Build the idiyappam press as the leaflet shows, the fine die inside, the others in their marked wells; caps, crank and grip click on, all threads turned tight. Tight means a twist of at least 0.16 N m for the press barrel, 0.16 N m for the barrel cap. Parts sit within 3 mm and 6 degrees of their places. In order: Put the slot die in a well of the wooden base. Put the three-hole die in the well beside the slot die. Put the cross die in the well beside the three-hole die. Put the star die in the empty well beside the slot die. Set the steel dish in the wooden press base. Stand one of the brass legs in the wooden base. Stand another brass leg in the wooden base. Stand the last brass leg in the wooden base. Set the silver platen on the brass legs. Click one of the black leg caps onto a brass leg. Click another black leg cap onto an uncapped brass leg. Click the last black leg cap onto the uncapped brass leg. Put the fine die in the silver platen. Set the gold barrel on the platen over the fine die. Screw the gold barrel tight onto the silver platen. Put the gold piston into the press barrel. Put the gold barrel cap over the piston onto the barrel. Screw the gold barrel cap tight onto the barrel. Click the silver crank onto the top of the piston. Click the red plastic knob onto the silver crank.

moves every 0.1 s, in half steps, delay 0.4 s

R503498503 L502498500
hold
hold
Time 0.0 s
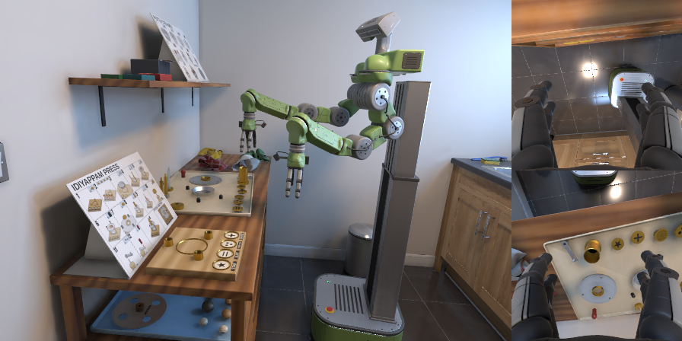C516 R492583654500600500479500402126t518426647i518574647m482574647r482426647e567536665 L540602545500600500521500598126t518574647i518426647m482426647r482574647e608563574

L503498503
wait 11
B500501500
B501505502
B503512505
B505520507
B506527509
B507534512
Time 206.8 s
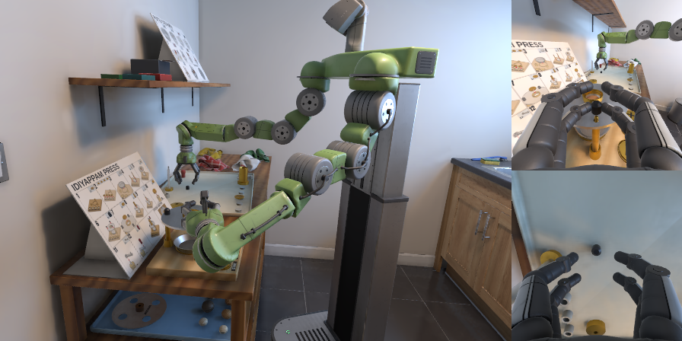C516 R417622623500600500600500505052t518466647i518534646m482534647r482466646e491550600 L460590454469505595595500531011t518513647i518487647m482486647r482514647e534557441

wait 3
Lm500522490
L504500503499500503500e498508501
L505502504498500508500e503518505
L506506506499500510500
L505508504
L503512501
L502514499
L503516501
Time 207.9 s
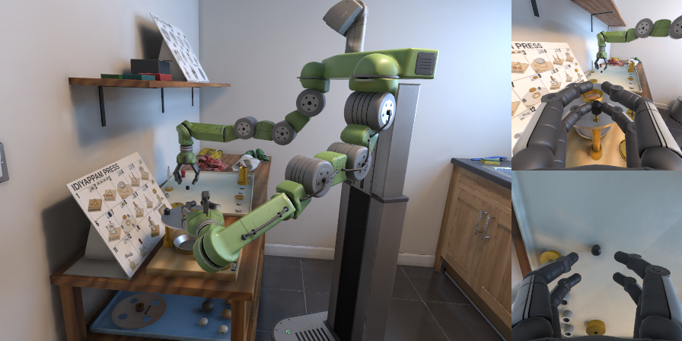C516 R417622623500600500600500505052t518466647i518534646m482534647r482466646e491550600 L460590455469505595595503531011t518513647i518487647m482486647r482514647e535559442

L503514501
L503510501
hold
hold
hold
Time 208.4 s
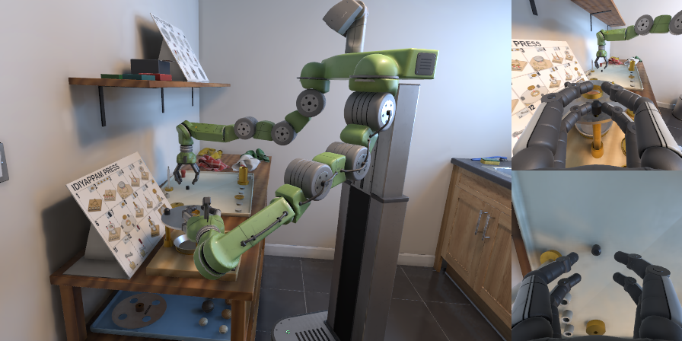C516 R417622623500600500600500505052t518466647i518534646m482534647r482466646e491550600 L460594455469504595595505531011t518513647i518487647m482486647r482514647e534561442

Lt500505500i500495500m500517491r500483491
Lt500511500i500489500m500510493r500490493
Lt500512500i500488500m500506493r500494494
Lm500504494r500496495
Lm500502496r500498496
L504498500m500500498r500500498
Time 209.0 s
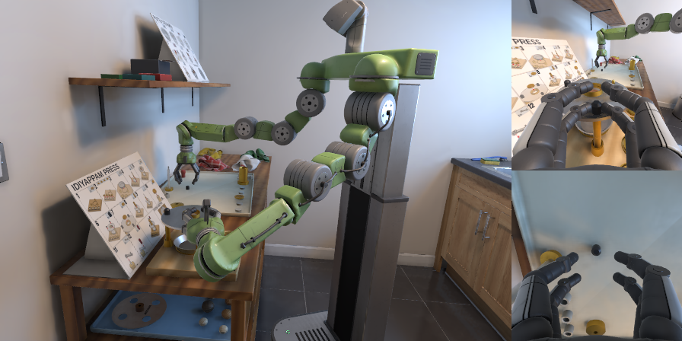C516 R417622623500600500600500505052t518466647i518534646m482534647r482466646e491550600 L460595455469504595595505531012t518514647i518486647m482486647r482514646e534561441

Lm500498500r500502500
Lm500497501r500504501
L507496492m500495502r500505502
Re496496500 L513492473m500492504r500508503e499498482
L516490462493500499500m500492504r500507503
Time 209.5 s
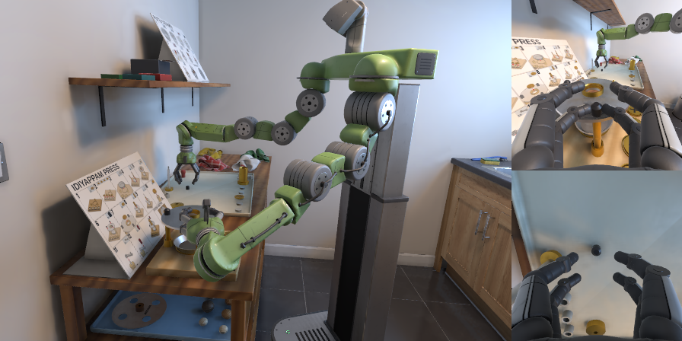C516 R417622623500600500600500505052t518466647i518534646m482534647r482466646e491550600 L460595455469504595595505531035t518526647i518475647m482485642r482515643e534561442

L512490468481500494500
L510490481471500488500r500503501
L507492492466500487500
L505492497464498488500
L505492497464498488500
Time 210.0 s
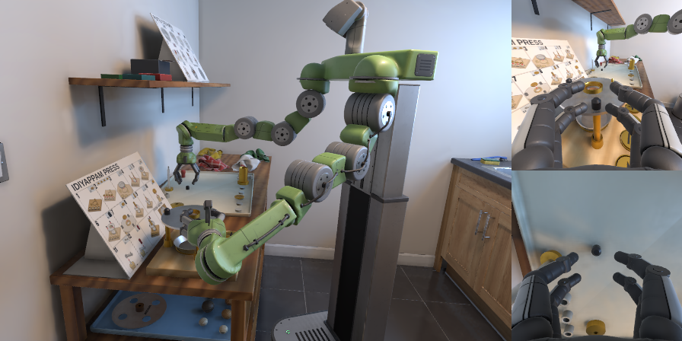C516 R417622623500600500600500505052t518466647i518534646m482534647r482466646e491550600 L462595450469506595595505531036t518526647i518474647m482477646r482523645e534561439

L504492495464500488500
L504492495464500488500
L504494495464500488500
L504492495464500488500
L503492496464500488500
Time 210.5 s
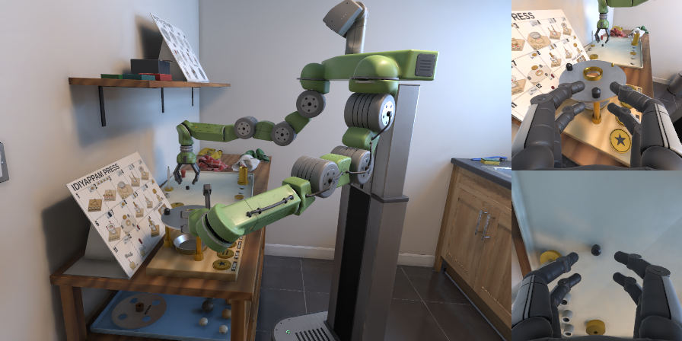C516 R417622623500600500600500505052t518466647i518534646m482534647r482466646e491550600 L463594447470537588595503531036t518526647i518474647m482474647r482526646e539559443

L504490498464498488500
L504492498464498488500
L503492496464500488500
L504492498463500486500
L502490499463500486500
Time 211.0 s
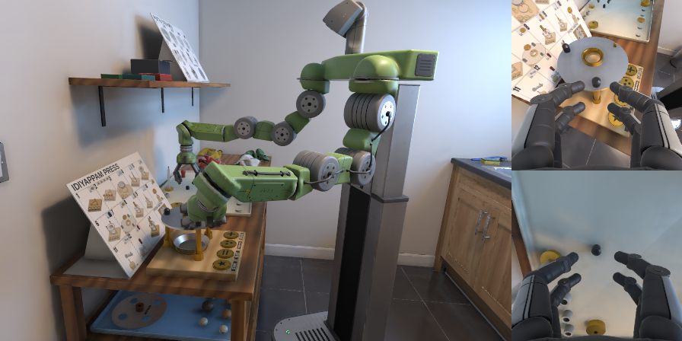C516 R417622623500600500600500505052t518466647i518534646m482534647r482466646e491550600 L464593445476566571595503530036t518526647i518474647m482474647r482526646e539556449

L502490499464500488500e487484527
Re496498500 L502492499464500488500e491476530
Re496502500 L503492501464498488500e489476531
L503492501464498488500
L503492501464498488500
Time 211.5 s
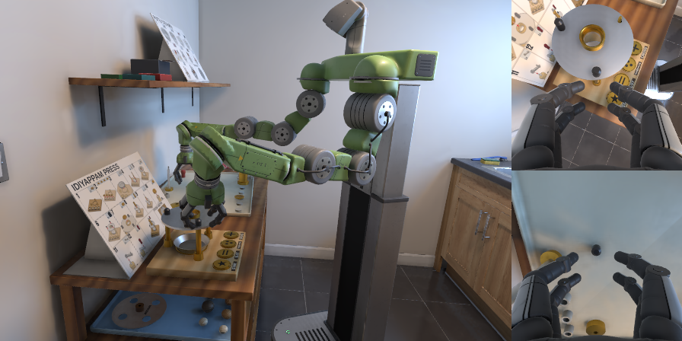C516 R417622623500600500600500505052t518466647i518534646m482534647r482466646e491550600 L464592444485588544595501530036t518526647i518474647m482474647r482526646e538554456

L502492499463500486500
L502492499469500489500
hold
hold
L504498498500500500500
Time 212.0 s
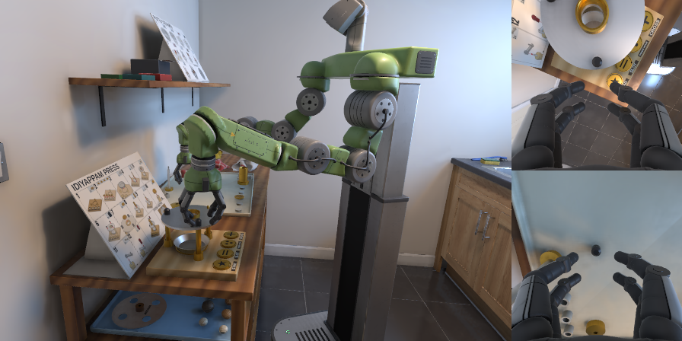C516 R417622623500600500600500505052t518466647i518534646m482534647r482466646e491550600 L464590443495599513595501531036t518526647i518474647m482474647r482526646e536550464

hold
L500498504t500495500i500505500m500505500r500496500
L497496515
L495502528t500495500i500505500m500505500r500496500
L491518539t500496500i500504500m500504500r500496500
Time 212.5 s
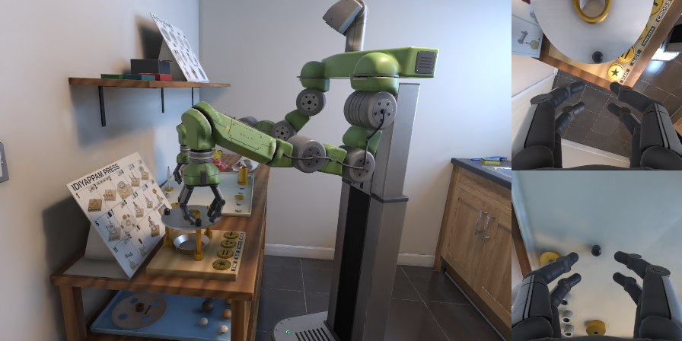C516 R417622623500600500600500505052t518466647i518534646m482534647r482466646e491550600 L464589443500600500595500531036t518526647i518474647m482474647r482526646e534550467

L491532539502500499500t500495499i500508498m500508498r500493499
L494536526t500499500i500502500m500502500r500499500
L499530512r500499500
Lr500501501
Li500498500m500498500
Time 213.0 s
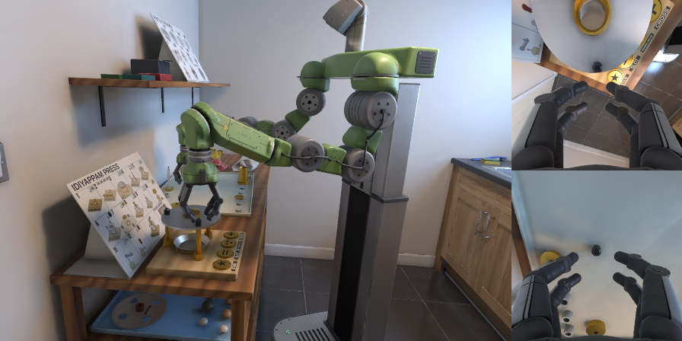C516 R417622623500600500600500505052t518466647i518534646m482534647r482466646e491550600 L463591448500600499595500531025t518520647i518479647m482479647r482521646e534550470

L504498498i500499500m500499500
hold
hold
hold
L503498496
